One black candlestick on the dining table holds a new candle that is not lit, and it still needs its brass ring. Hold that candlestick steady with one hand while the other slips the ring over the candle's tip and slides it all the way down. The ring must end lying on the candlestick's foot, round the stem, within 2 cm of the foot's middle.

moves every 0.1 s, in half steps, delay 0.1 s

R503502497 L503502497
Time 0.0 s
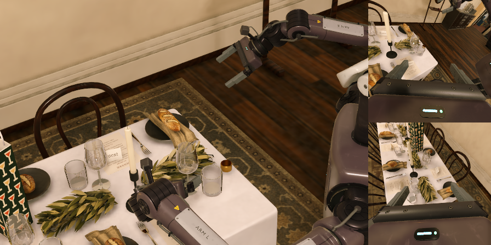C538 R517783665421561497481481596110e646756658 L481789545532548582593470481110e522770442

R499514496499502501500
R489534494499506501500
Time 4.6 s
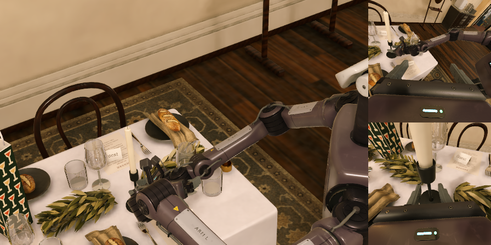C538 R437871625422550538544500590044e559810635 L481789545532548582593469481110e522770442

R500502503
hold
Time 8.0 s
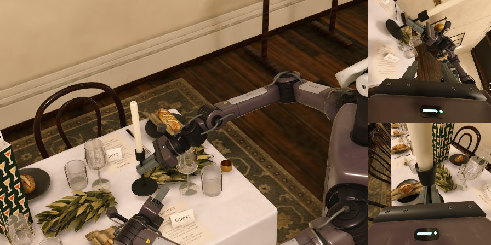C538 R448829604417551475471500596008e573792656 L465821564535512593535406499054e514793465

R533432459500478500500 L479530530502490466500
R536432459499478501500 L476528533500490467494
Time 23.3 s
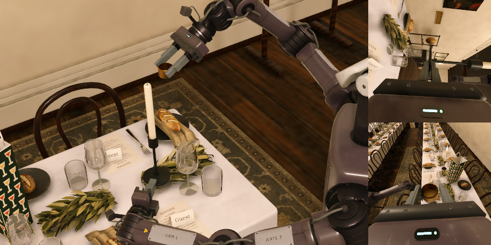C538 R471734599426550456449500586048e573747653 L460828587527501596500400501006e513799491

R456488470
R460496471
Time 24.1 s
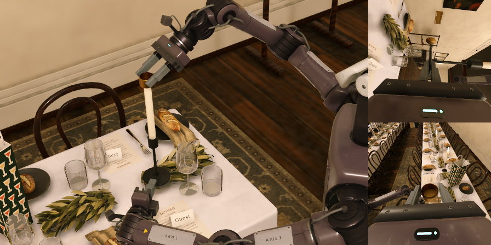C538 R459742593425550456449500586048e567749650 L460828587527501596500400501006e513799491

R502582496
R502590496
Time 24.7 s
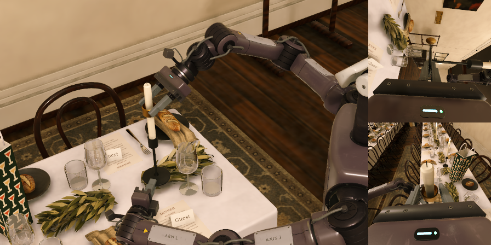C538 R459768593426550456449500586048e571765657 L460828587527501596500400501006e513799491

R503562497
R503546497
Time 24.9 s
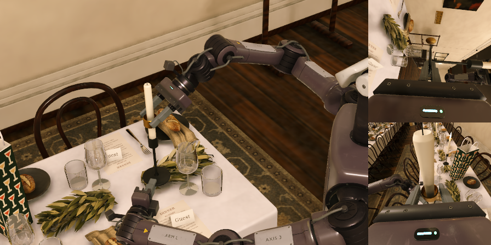C538 R459776592426550456449500586048e572769658 L460828587527501596500400501006e513799491

R503534497
R503526497
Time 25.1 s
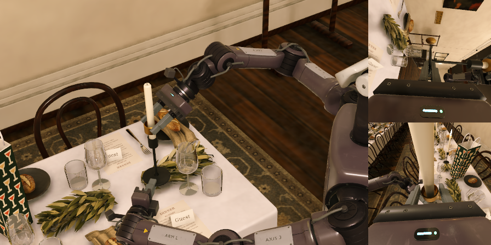C538 R459781592426550456449500586048e573770659 L460828587527501596500400501006e513799491

R503524497
R503524497
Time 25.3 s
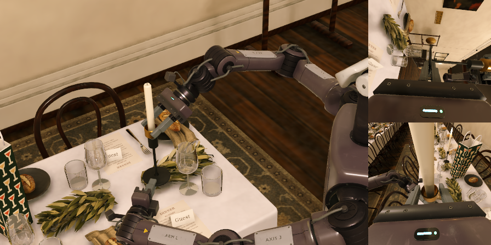C538 R459783592426550456449500586048e573771659 L460828587527501596500400501006e513799491

R503522497 L506498497
R503514497
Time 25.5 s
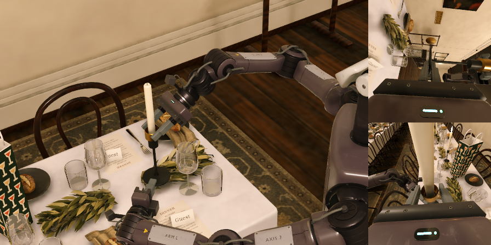C538 R459786592426550456449500586048e573773659 L460828587527501596500400501006e513799491

hold
hold
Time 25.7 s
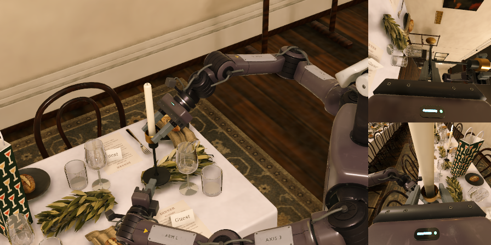C538 R459787592426550456449500586048e573773659 L460828587527501596500400501006e513799491

hold
R504516499
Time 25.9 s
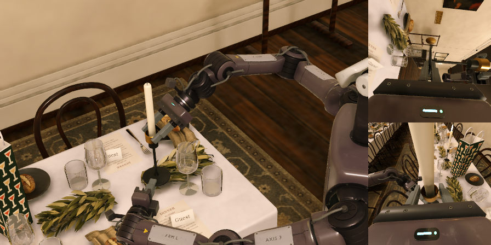C538 R459787592426550456449500586048e573773659 L460828587527501596500400501006e513799491

R503534500
R501548499
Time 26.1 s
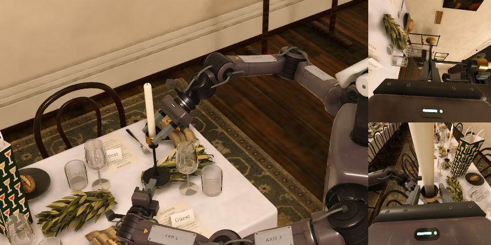C538 R459792593426550456449500586048e574774660 L460828587527501596500400501006e513799491

R501558499e504518502
R503564497e504518502
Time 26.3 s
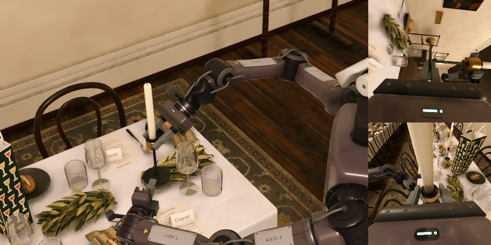C538 R459797593426550456449500586048e575777660 L460828587527501596500400501006e513799491

R503568497499498501500
R504574499
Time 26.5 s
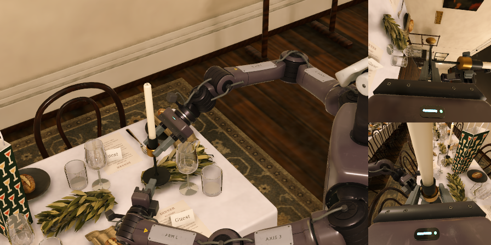C538 R459804592426550456449500586048e576779660 L460828587527501596500400501006e513799491

R503572500
R503566497
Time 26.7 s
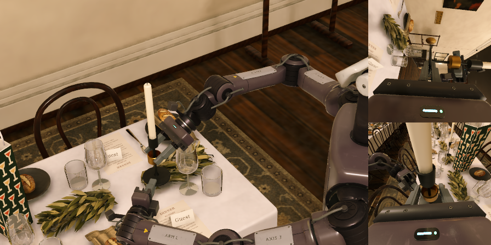C538 R459812593426550455448500586048e577782661 L460828587527501596500400501006e513799491

R503556497
R503542497
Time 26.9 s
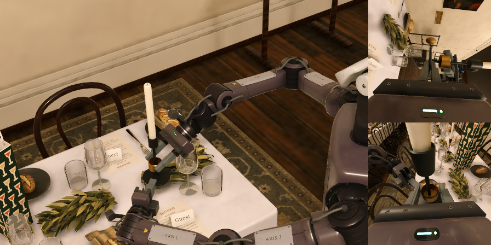C538 R459819593426550455449500586048e577785660 L460828587527501596500400501006e513799491

R503528497500500500511
R503514497
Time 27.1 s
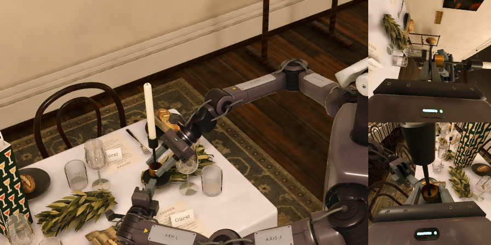C538 R459822593426550455449500586048e577786660 L460828587527501596500400501006e513799491

hold
hold
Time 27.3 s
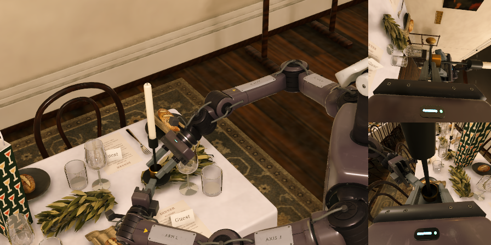C538 R459822593426550455449500586057e577786660 L460828587527501596500400501006e513799491

hold
hold
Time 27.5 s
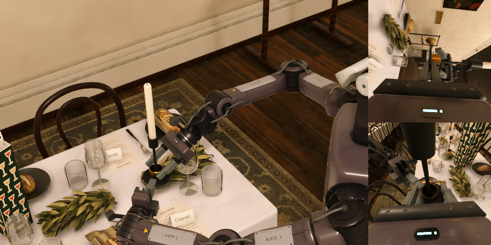C538 R459822593426550455449500586059e577786660 L460828587527501596500400501006e513799491

hold
R501488499
R501474499500500500485
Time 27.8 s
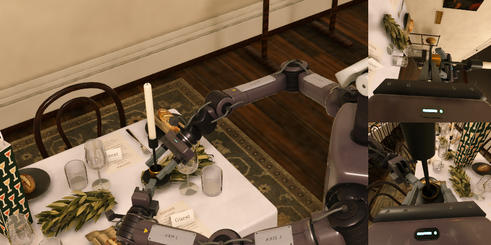C538 R459822593426550455449501586059e577786660 L460828587527501596500400501006e513799491

R502458496
R502452496503500500469
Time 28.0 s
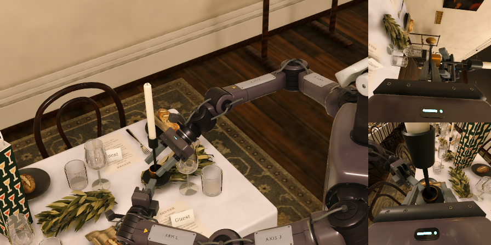C538 R459816592426550455449500586059e577785660 L460828587527501596500400501006e513799491

R500456494
R500468494500500500500
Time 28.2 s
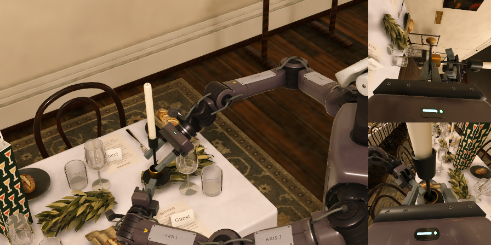C538 R459812592426550456449500586059e576783660 L460828587527501596500400501006e513799491

R502484496
hold
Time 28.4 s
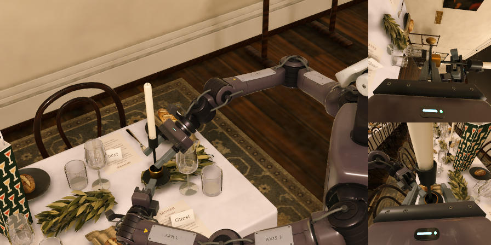C538 R459810592426550456449500586047e576782660 L460828587527501596500400501006e513799491

R501500499
R501500499500500500461
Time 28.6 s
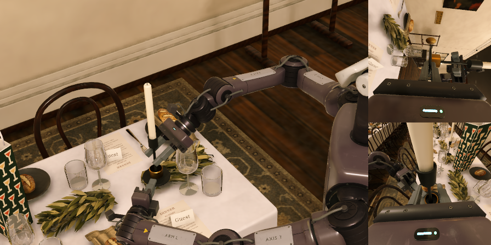C538 R458810592426550455449500586021e576782660 L460828587527501596500400501006e513799491

hold
hold
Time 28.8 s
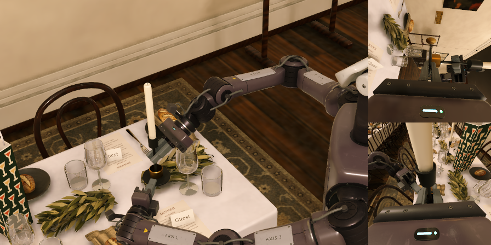C538 R458810592426550455449501586009e576782660 L460828587527501596500400501006e513799491

hold
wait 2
L506498497503500500527
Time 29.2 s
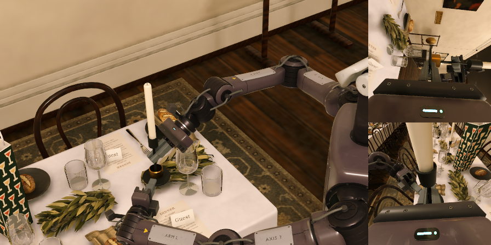C538 R458810592426550455449501586009e576782660 L460828587526501596500400501006e513799491

hold
hold
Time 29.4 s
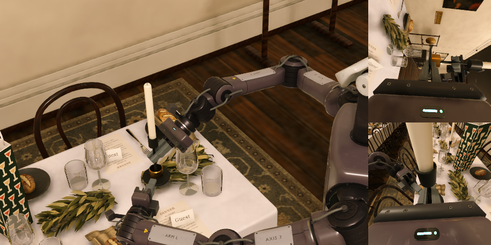C538 R458810592426550455448501586009e576782660 L460828587526501596500400501006e513799491

hold
hold
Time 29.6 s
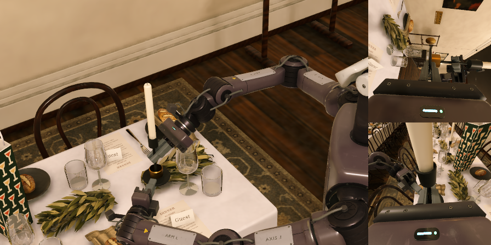C538 R458810592426550455449501586009e576782660 L460828587527500596500400500012e513799491

hold
hold
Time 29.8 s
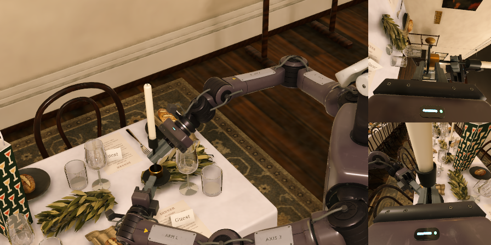C538 R458810592426550456449500586009e576782660 L460828587527500596500400500033e513799491

hold
L503500489500500500504
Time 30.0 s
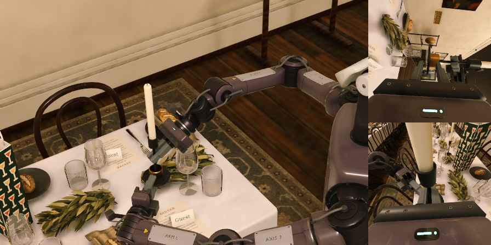C538 R458810592426550456449500586009e576782660 L460828587527500596500400500033e513799491

L500500476
R498498507501504501500 L495500459500500500507
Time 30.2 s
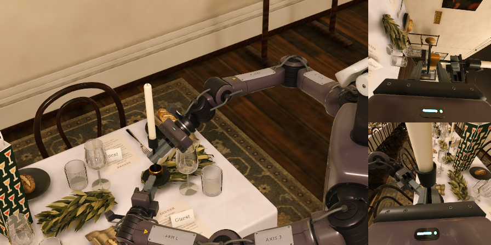C538 R458810592426550456449500586009e576782660 L459828584527500596500400500043e513799490

R490500525501512501500 L491500443
R477510546501522501500 L488498433500500500508
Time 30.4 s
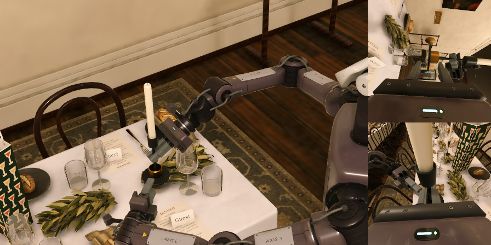C538 R457810595424550459452500588009e576782660 L458828579527500596500400500044e512798487

R463528563500530500500 L486500431
R453552567499534501500 L489500440500500500503
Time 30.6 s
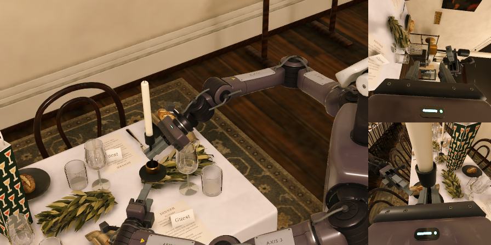C538 R451814604419550470465500594009e576783660 L455828570526500596500400500055e512797483

R451572559499538501500e471520480 L492500453
R454586547500538500500e466526474 L498500472
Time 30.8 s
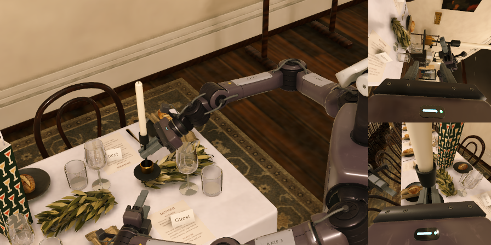C538 R447821608416550479475500597009e574786658 L454828567526500596500400500055e512796481

R459588538501538501500 L502498487
R467590532501540501500
